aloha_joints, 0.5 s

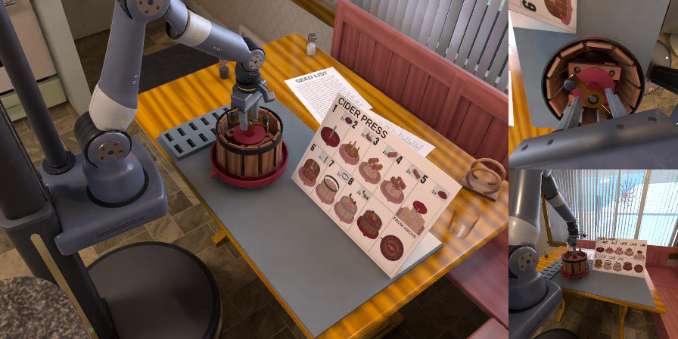R joints -2 31 97 0 52 63, 467 14 941, 0 0 -100, -88 -48 0, 47. Torso joints 513. Base. Camera -15 -916 1862, 32 60 -73, 88 -48 0
[-0.031, 0.537, 1.700, 0.002, 0.904, 1.098, 0.42, 0.513, 0.000, 0.000, 0.000]

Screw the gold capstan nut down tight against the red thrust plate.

[-0.033, 0.365, 1.658, 0.002, 1.120, 1.100, 0.42, 0.513, 0.000, 0.000, 0.000]
